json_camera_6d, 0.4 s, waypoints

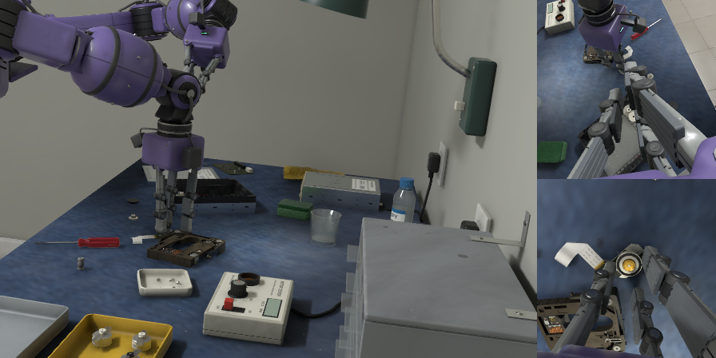R -189 77 1402, -9 97 24, 65 -13 75, 26. L -162 -183 1561, -19 81 -55, -98 -14 14, 10. Camera 1221, 9 -97 -24
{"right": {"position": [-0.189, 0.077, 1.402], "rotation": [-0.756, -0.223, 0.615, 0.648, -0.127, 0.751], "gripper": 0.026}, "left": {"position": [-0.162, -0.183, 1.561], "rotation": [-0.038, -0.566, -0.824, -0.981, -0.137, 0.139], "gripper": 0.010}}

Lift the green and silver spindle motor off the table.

{"right": {"position": [-0.187, 0.052, 1.395], "rotation": [-0.753, -0.251, 0.608, 0.653, -0.173, 0.738], "gripper": 0.000}, "left": {"position": [-0.162, -0.182, 1.560], "rotation": [0.091, -0.602, -0.793, -0.976, -0.212, 0.049], "gripper": 0.010}}
